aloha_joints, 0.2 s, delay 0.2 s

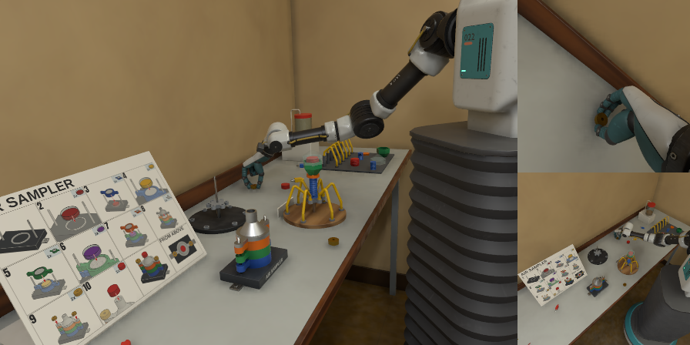R joints 18 40 57 23 -47 26, 460 -634 15, 0 0 -100, 77 -64 0, 19, tips 15 29 124, 24 63 126, 6 63 125, -10 40 60, -21 41 54. Torso joints 401. Base. Camera 696 728 461, -18 -94 -28, -98 21 -7
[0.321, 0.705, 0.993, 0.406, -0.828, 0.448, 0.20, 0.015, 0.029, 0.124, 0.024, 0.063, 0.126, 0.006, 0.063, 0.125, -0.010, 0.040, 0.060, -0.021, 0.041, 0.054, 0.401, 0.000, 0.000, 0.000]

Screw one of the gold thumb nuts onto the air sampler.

[0.282, 0.752, 1.125, 0.444, -0.916, 0.469, 0.05, 0.017, 0.049, 0.118, 0.022, 0.052, 0.121, 0.006, 0.054, 0.121, -0.010, 0.041, 0.057, -0.021, 0.041, 0.052, 0.401, 0.000, 0.000, 0.000]
